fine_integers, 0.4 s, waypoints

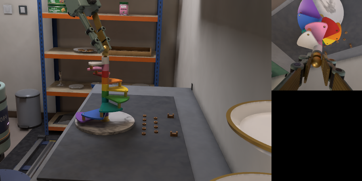R 676 -194 1121, 46 -34 -82, 59 81 0, 27. Base. Camera 853 -1413 1293, -3 96 -28, 100 4 3
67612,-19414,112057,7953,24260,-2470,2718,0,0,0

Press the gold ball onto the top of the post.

67530,-19316,113005,7940,24252,-2484,30,-3,-7,0
